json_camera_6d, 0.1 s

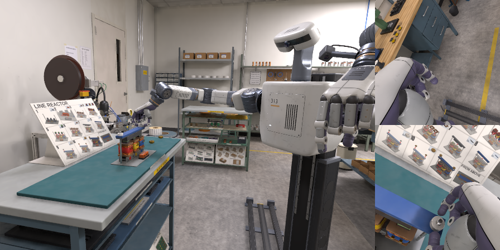R -239 13 1193, -7 100 -3, -98 -6 21, 17, tips 16 24 107, 17 67 108, 6 44 65, -10 42 58, -22 41 53. L 265 31 418, -2 98 17, 87 -7 49, 45, tips 15 -6 124, 15 -88 126, 7 -44 74, -10 -40 66, -21 -39 60. Base. Camera 1223, 2 -98 -18
{"right": {"position": [-0.239, 0.013, 1.193], "rotation": [-0.208, -0.044, -0.977, -0.976, -0.057, 0.210], "gripper": 0.017, "thumb": [0.016, 0.024, 0.107], "index": [0.017, 0.067, 0.108], "middle": [0.006, 0.044, 0.065], "ring": [-0.010, 0.042, 0.058], "little": [-0.022, 0.041, 0.053]}, "left": {"position": [0.265, 0.031, 0.418], "rotation": [-0.499, -0.161, 0.852, 0.867, -0.070, 0.494], "gripper": 0.045, "thumb": [0.015, -0.006, 0.124], "index": [0.015, -0.088, 0.126], "middle": [0.007, -0.044, 0.074], "ring": [-0.010, -0.040, 0.066], "little": [-0.021, -0.039, 0.060]}, "base": [0.000, 0.000, 0.000]}

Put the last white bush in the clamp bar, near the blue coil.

{"right": {"position": [-0.239, 0.014, 1.193], "rotation": [-0.208, -0.044, -0.977, -0.976, -0.057, 0.211], "gripper": 0.038, "thumb": [0.013, 0.009, 0.110], "index": [0.015, 0.082, 0.107], "middle": [0.006, 0.044, 0.071], "ring": [-0.010, 0.041, 0.062], "little": [-0.021, 0.039, 0.058]}, "left": {"position": [0.265, 0.031, 0.418], "rotation": [-0.499, -0.161, 0.852, 0.867, -0.069, 0.494], "gripper": 0.045, "thumb": [0.015, -0.006, 0.124], "index": [0.015, -0.088, 0.126], "middle": [0.007, -0.044, 0.074], "ring": [-0.010, -0.040, 0.066], "little": [-0.021, -0.039, 0.059]}, "base": [0.000, 0.000, 0.000]}
